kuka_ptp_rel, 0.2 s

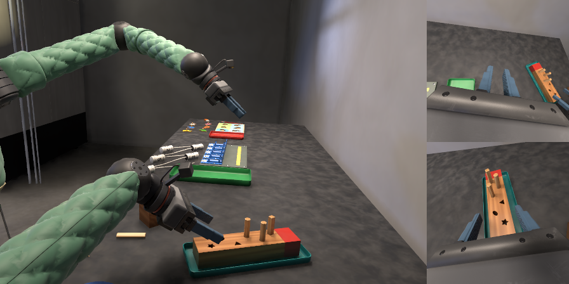R joints 56 56 -65 130 -156 69 64, 746 -200 84, 81 14 -57, 17 -99 0, 73. L joints 122 46 -120 112 -114 41 -121, 863 155 278, 70 -29 -65, -38 -93 1, 23. Torso joints 623. Camera 675 -818 437, 10 96 -25, 99 -10 4

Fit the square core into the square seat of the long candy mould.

R: PTP_REL {A1 2.39, A2 0.82, A3 1.52, A4 2.34, A5 3.64, A6 2.67, A7 -0.54}
L: PTP_REL {A1 -0.15, A2 0.01, A3 -0.03, A4 0.04, A5 -0.27, A6 -0.05, A7 0.17}
SET_torso({t1 2.0})
